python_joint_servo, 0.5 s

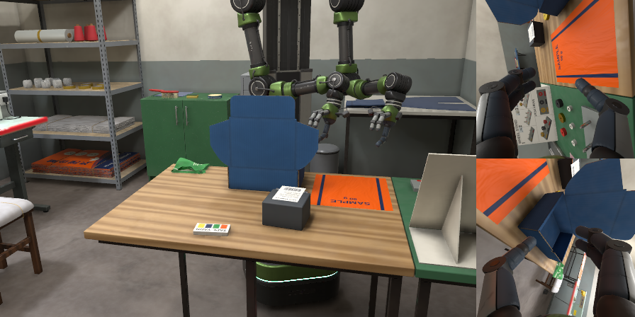R joints -49 5 97 -21 -105 94, 452 -28 969, 56 -67 -50, 32 -38 87, 61, tips 0 -40 146, 12 38 147, -12 39 147. L joints 10 0 103 17 -93 -58, 556 170 969, 55 -67 -50, -32 38 -87, 62, tips 0 40 145, 12 -39 147, -12 -39 146. Torso joints 734. Base. Camera 1919 -543 1344, -95 14 -30, 15 99 -2
right.servo_j([-0.861, 0.086, 1.700, -0.360, -1.828, 1.649])
right.gripper.move(0.061)
right.move_thumb(0.000, -0.040, 0.146)
right.move_index(0.012, 0.038, 0.147)
right.move_middle(-0.012, 0.039, 0.147)
left.servo_j([0.181, -0.001, 1.802, 0.302, -1.622, -1.013])
left.gripper.move(0.062)
left.move_thumb(0.000, 0.040, 0.145)
left.move_index(0.012, -0.039, 0.147)
left.move_middle(-0.012, -0.039, 0.146)
torso.move(0.734)
base.move(0.000, 0.000, 0.000)

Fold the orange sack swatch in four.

right.move_index(0.012, 0.039, 0.147)
left.servo_j([0.181, 0.000, 1.802, 0.301, -1.622, -1.012])
base.move(0.000, 0.001, 0.051)
